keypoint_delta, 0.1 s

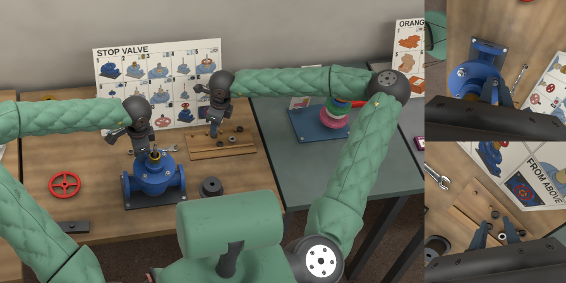R 164 1596 1301, -1 100 0, 34 0 94, 33. L -73 1511 1102, 6 100 2, -27 0 96, 12. Base. Camera 2437, 8 79 61, 100 -10 0

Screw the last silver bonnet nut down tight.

R500500500 L499500505515501489487501497 B500500500
